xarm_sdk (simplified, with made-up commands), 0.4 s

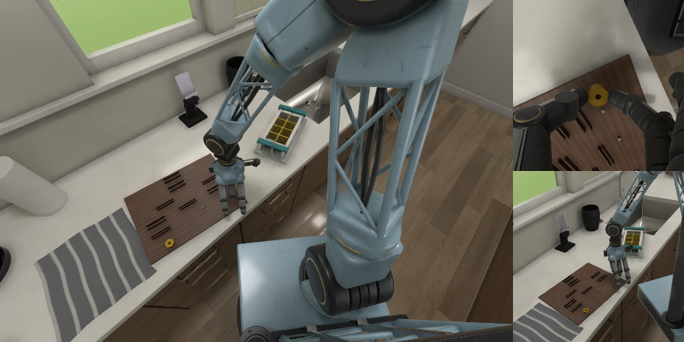R 413 242 976, 1 0 -100, -100 -2 -1, 24, tips 0 -25 175, 30 98 175, 0 22 177, -30 97 175. Camera 11 196 1677, 55 -6 -83, -11 -99 0
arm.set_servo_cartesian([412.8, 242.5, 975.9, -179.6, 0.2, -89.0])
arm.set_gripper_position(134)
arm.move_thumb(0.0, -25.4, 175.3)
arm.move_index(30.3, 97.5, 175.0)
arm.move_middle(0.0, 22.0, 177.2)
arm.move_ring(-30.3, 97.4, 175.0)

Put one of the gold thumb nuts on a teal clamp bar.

arm.set_servo_cartesian([473.0, 182.9, 1034.6, -179.8, 0.4, -80.1])
arm.set_gripper_position(53)
arm.move_thumb(0.0, -15.9, 172.6)
arm.move_index(30.3, 94.2, 175.9)
arm.move_middle(0.0, 6.8, 172.0)
arm.move_ring(-30.3, 94.2, 176.7)
